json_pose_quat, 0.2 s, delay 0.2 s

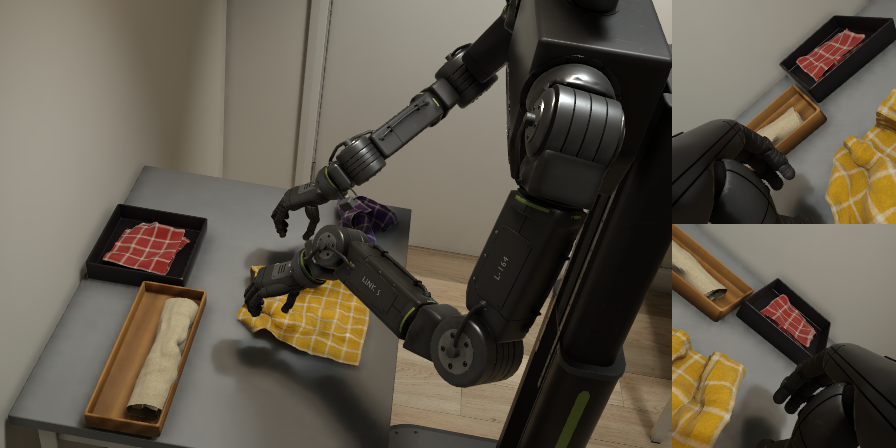R 434 -109 97, 3 7 -100, 100 0 3, 30, tips 12 18 104, 17 61 105, 3 61 105, -10 61 103, -23 63 92. L 436 87 96, 4 -6 -100, -100 -1 -4, 31, tips 12 -18 105, 18 -61 105, 3 -61 105, -11 -61 102, -23 -63 92. Base. Camera 286 1093 1111, 5 -78 -63, -98 -15 11
{"right": {"position": [0.434, -0.109, 0.097], "rotation": [0.014, -0.705, -0.709, -0.037], "gripper": 0.030, "thumb": [0.012, 0.018, 0.104], "index": [0.017, 0.061, 0.105], "middle": [0.003, 0.061, 0.105], "ring": [-0.010, 0.061, 0.103], "little": [-0.023, 0.063, 0.092]}, "left": {"position": [0.436, 0.087, 0.096], "rotation": [0.010, 0.709, -0.704, 0.035], "gripper": 0.031, "thumb": [0.012, -0.018, 0.105], "index": [0.018, -0.061, 0.105], "middle": [0.003, -0.061, 0.105], "ring": [-0.011, -0.061, 0.102], "little": [-0.023, -0.063, 0.092]}, "base": [0.000, 0.000, 0.000]}

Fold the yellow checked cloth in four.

{"right": {"position": [0.412, -0.092, 0.076], "rotation": [0.018, -0.705, -0.708, -0.039], "gripper": 0.035, "thumb": [0.012, 0.016, 0.104], "index": [0.017, 0.064, 0.105], "middle": [0.003, 0.064, 0.105], "ring": [-0.010, 0.064, 0.103], "little": [-0.023, 0.066, 0.092]}, "left": {"position": [0.414, 0.081, 0.076], "rotation": [0.019, 0.709, -0.704, 0.041], "gripper": 0.035, "thumb": [0.013, -0.016, 0.105], "index": [0.018, -0.063, 0.105], "middle": [0.003, -0.063, 0.105], "ring": [-0.011, -0.063, 0.102], "little": [-0.023, -0.065, 0.092]}}
